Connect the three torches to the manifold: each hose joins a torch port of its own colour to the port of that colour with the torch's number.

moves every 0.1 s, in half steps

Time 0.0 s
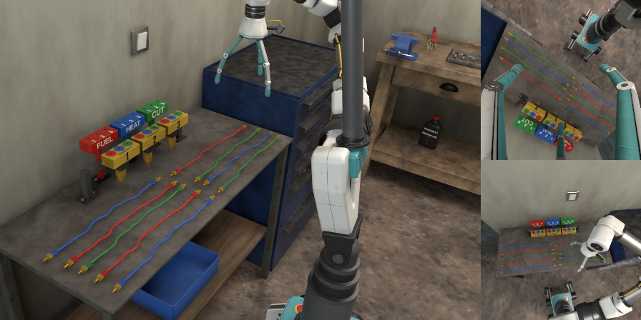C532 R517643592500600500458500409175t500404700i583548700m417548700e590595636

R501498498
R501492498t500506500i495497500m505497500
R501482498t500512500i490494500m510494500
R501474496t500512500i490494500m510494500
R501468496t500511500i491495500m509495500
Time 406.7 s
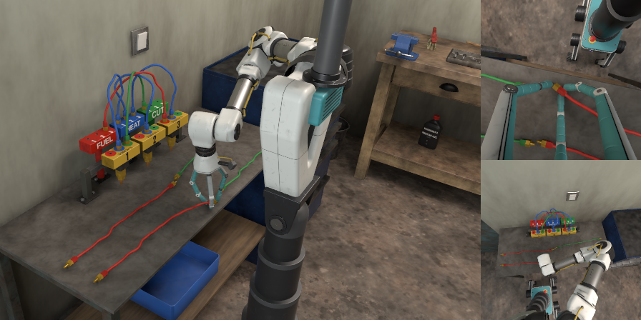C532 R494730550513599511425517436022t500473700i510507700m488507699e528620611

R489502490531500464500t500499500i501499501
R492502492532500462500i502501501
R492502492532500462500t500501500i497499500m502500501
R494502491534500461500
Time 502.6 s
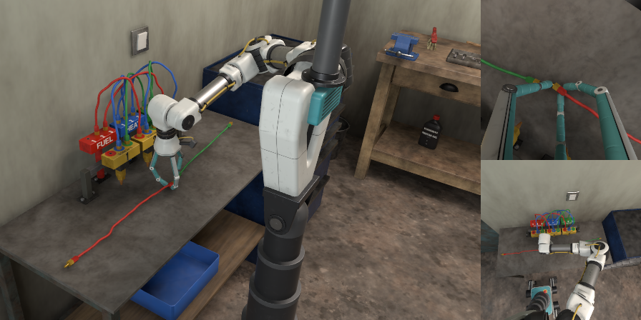C532 R460730571506599511450512414022t500473699i511506699m489506699e528626610

hold
hold
hold
R500500498
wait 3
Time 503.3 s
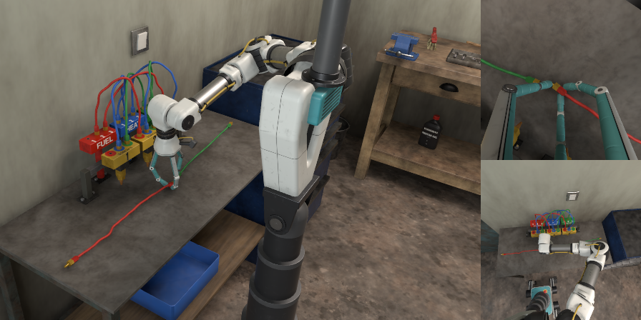C532 R460730571506599511450512414022t500473699i511505699m489505699e528626609

R499500494513500493500
R496498491525500486500
R493498487536500479500
R493498487542500476500
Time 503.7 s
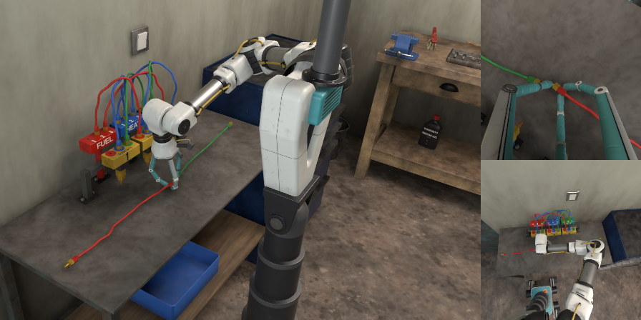C532 R460730571511597520451523416022t500473699i511505699m489505699e521627606

R494496485542500476500i500502501m499502501
R495498487544500475500i500503502m498503502
R493498487544500475500i500504502m498504502e407512427
R495500487544500475500i499503502e410514420
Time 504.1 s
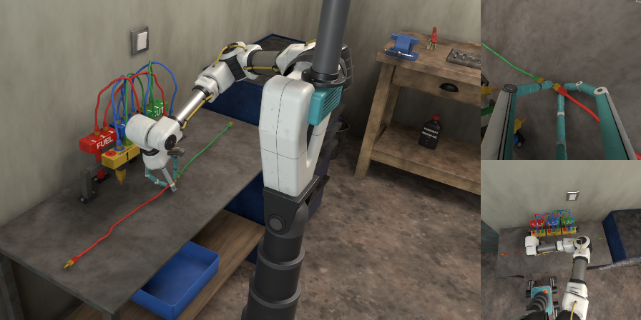C532 R460730571524588542456548424024t500473699i512507700m488507700e505629596

R495502487542500476500i499502501e411508416
R495504487542500476500i499500500m501500500e411504408
R495504489542500476500i499499498m502498499e418508404
R495504489542500478500i499498497m503497498e423510397
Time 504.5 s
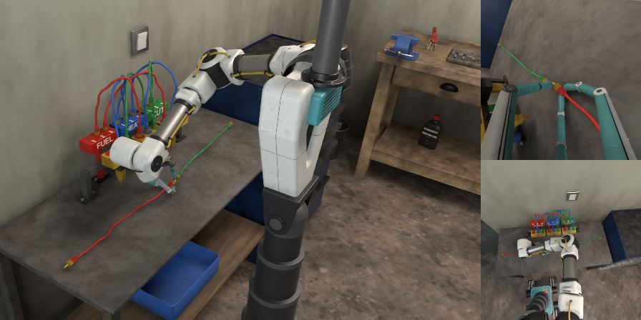C532 R459729570535572560464569437024t500473699i511508700m488508701e491630581

R495504489542500478500i500497496m504496497e429516391
R495502489540500478500i500497497m504496497e442524394
R496500491531500484500i500498499
Ri499500502m501501500
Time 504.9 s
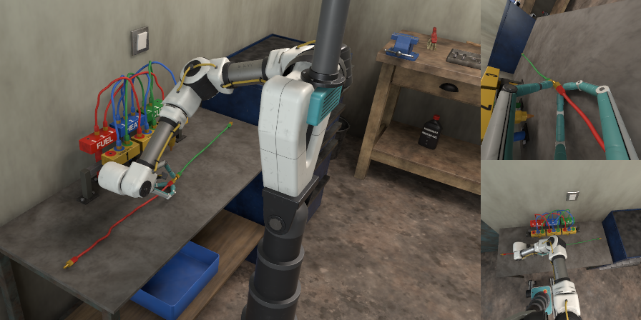C532 R459729570542553574473585454021t500473699i512504697m490504698e482634565

Ri497502504m500504502
Ri494503503m498506503
R502498500500500500500i494503503m497506503
Ri496501500m498503502
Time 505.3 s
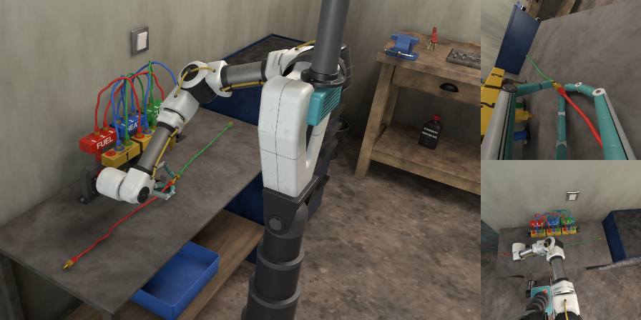C532 R459729570543550575475587457024t500473699i509509702m487510701e481634563

Ri499498498m500498500
Rt500505500i496493497m503495498
R500496498t500511500i497495498
Rt500512500i499497499
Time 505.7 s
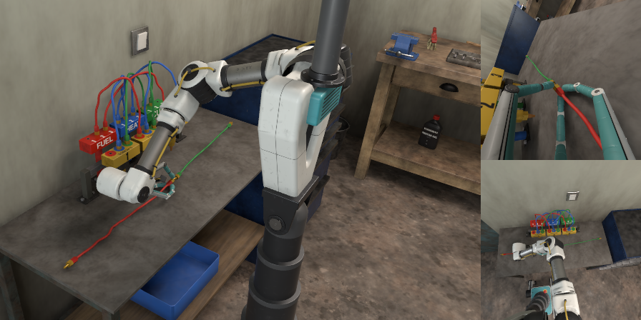C532 R459729570543550575475587457016t500479699i507504700m487507700e481634564

Rt500500499i496498498m505498498
R501498498t500501498i489493495m512494495
Rt500507496i481490492m519489492
R501496498t500513495i478489490m522488490
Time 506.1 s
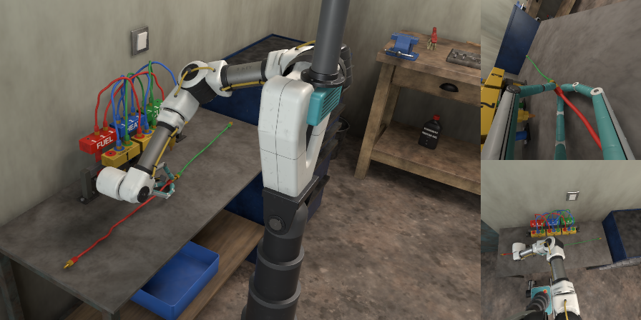C532 R459729570543550575475587457011t500482698i506501699m489505699e481634564

Rt500513496
Rt500507499i484497494m520491492
Ri496501497m509493496
Rt500507498i489497496m511490495
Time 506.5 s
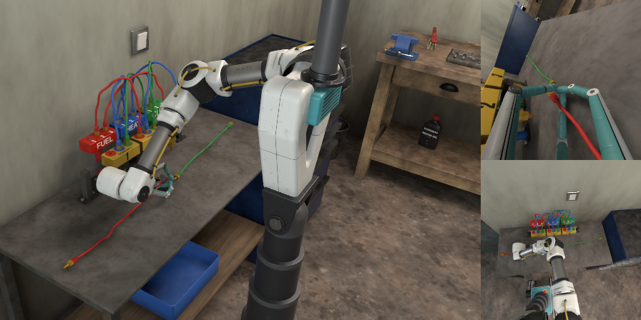C532 R459728570543550575475587457003t500487697i498495695m499505697e481634564

Rt500498502i512510504m491500503
Rt500499503
Rt500500502
Rt500499500i500501501m500499500
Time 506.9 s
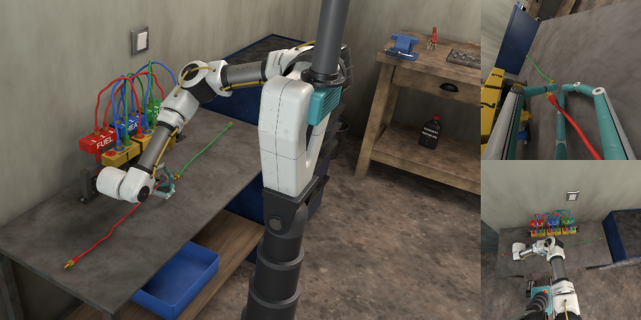C532 R459728570543550575475587457010t500486700i509505699m491506699e481634564

Rt500502500i501501500m499500500
Rt500498500i505503500m495502500
Rt500493500i511507500m488506500
Rt500487500i513508501m484509500
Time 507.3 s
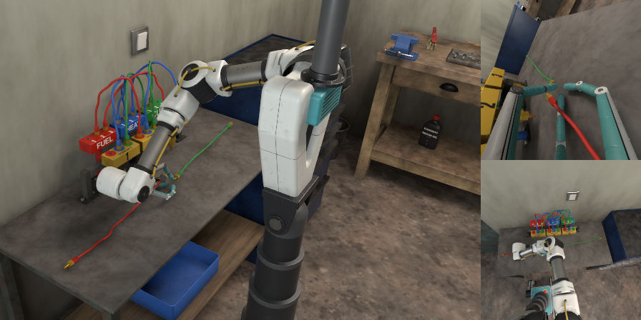C532 R459728570543550575475587457020t500483699i514508699m485508699e481634564

Rm486508499
R501494498498500500500m490505499
R502482500493500504500i501501500
R502472501484500510500m498502501
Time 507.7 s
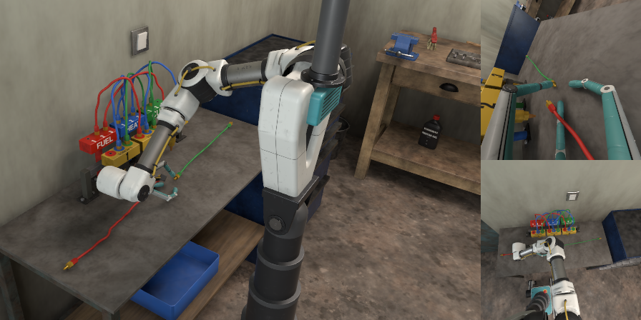C532 R459728570543551575474586456045t500473699i523513700m471516698e481633565

R505466505469500517500m501500501
R508466508457500526500m503499501
R509466510444500534500m504498500
R509468512437500537500m504498500e605432644
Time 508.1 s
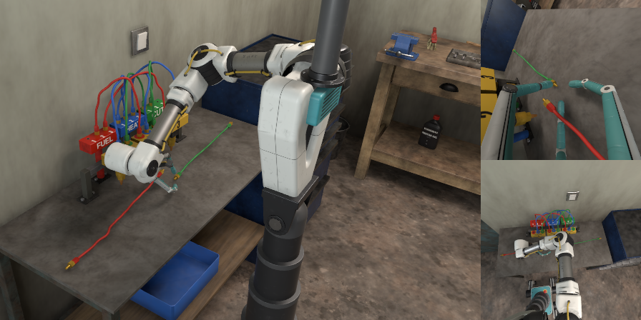C532 R459725570535570563465572440044t500473699i523513700m473516700e488624581

R509468512433500538500m504497500e628438643
R511470512433500538500m504497500e643450631
R509474512438500535500
R507476511446500531500
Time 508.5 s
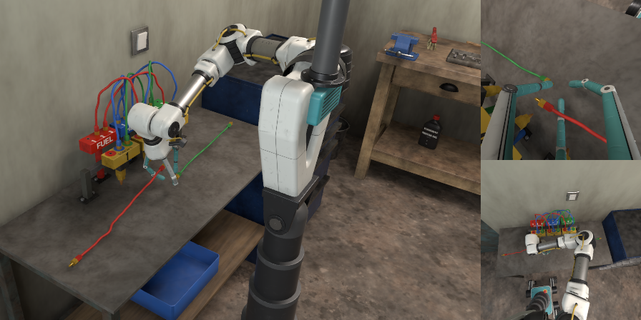C532 R460722571519593533454538420040t500473699i523513700m477513700e509616602

R506482509457500526500m501499500
R505486505466500520500
hold
R502494500489500507500
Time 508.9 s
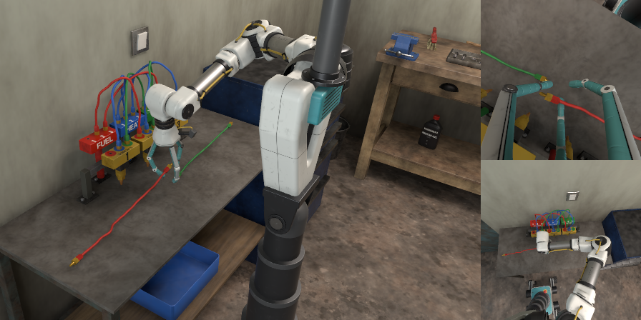C532 R460720571507599513451514414039t500473699i523513700m478513700e524614611

Rm499500500
hold
hold
R496506509500496500500
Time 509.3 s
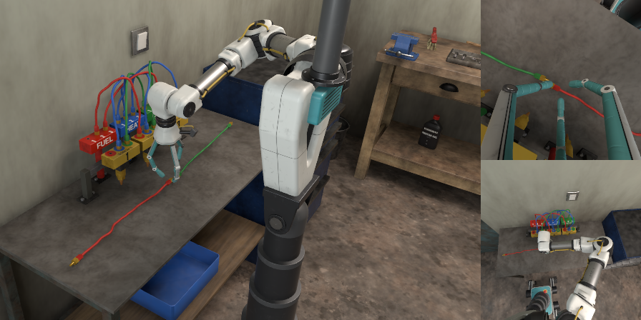C532 R460720571506599511450512414040t500473699i523513700m477513700e526614611

R490512519500492500500
R488516527500490500500
R488514527500490500500
R492510518
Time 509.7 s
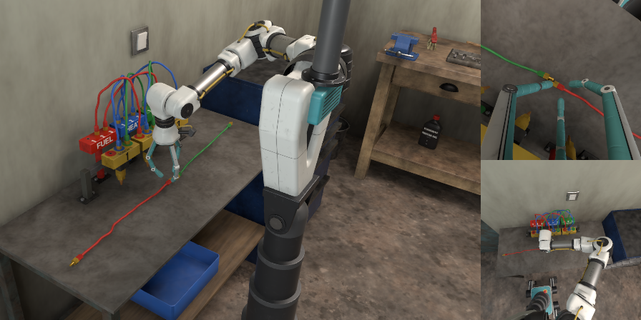C532 R458723575505599511454512412040t500473699i523513700m477513700e526615611

hold
hold
hold
hold
R500510498
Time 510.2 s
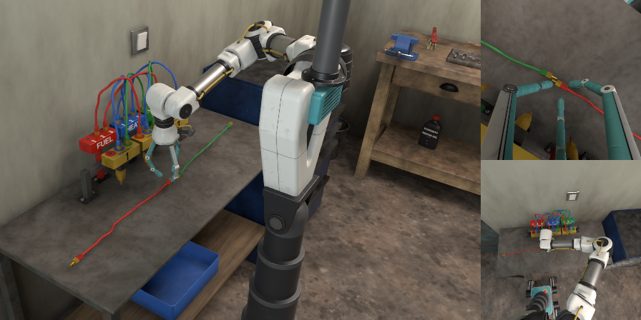C532 R457723576505599511456512411040t500473699i523513700m477513700e526615611

R500522498500502500500
R500528498
R501528498
R501522498
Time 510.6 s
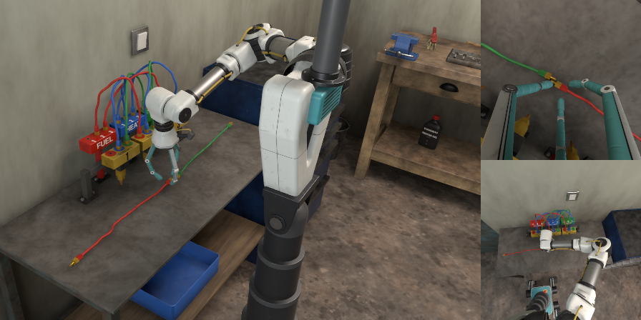C532 R457727576505599511455512411040t500473699i523513700m477513700e526617611

R501516498
R500510498
R500508498
hold
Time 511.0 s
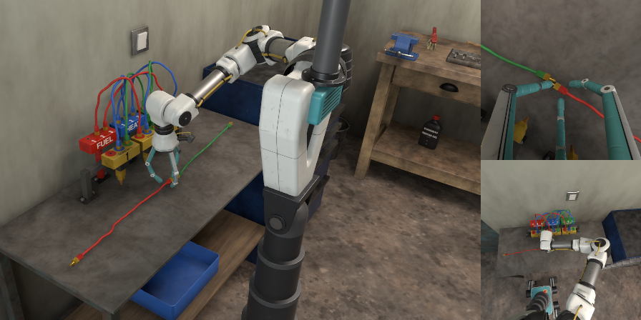C532 R457730576505599511455512411040t500473699i523513700m477513700e525619610

Rt500501500
hold
hold
Ri489493500m511494500
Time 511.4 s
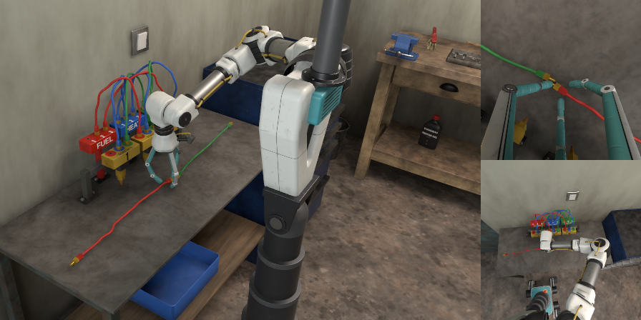C532 R457730576505599511455512411040t500473699i523513700m477513700e525619610

Ri487492500
Ri487492500
Ri494497499
hold
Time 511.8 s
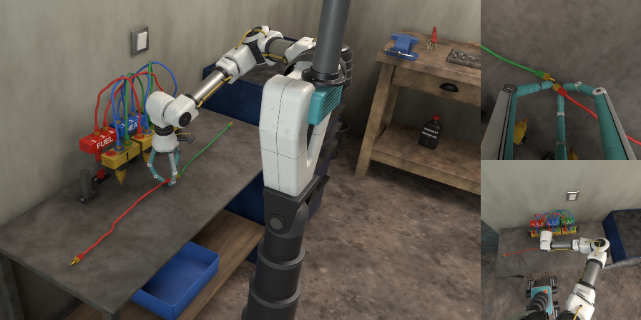C532 R457730576505599511455512411022t500473699i510506700m487507700e525619610

Ri499499497m502499499
Ri500500497m503499499
Ri502501498m504499499
Ri502501500
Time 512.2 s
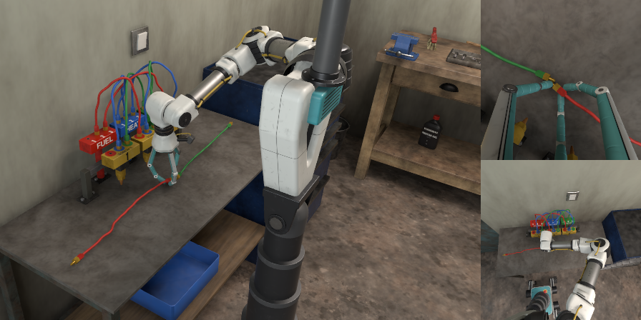C532 R457730576505599511455512411022t500473699i511506698m489507699e525619610

Ri502501502
hold
hold
hold
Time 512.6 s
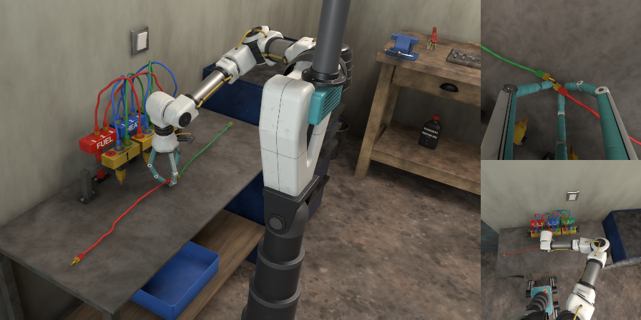C532 R457730576505599511455512411023t500473699i513507700m490507699e525619610

R501498494515500492500e468496487
R498498490528500487500
R494498485539500481500
R492498485543500480500i498499500m498500501
